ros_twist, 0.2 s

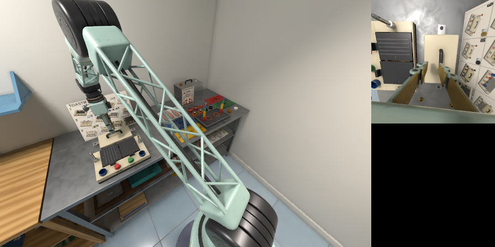R 911 220 124, -3 -1 -100, 99 -13 -3, 39. Base. Camera 50 161 743, 63 -44 -64, -57 -82 0

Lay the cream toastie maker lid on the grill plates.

twist: {linear: {x: 0.094, y: 0.008, z: -0.021}, angular: {x: 0.01, y: 0.00, z: 0.36}}
gripper: {position: 0.039}
cmd_vel: {linear: {x: 0.000, y: 0.000}, angular: {z: 0.00}}
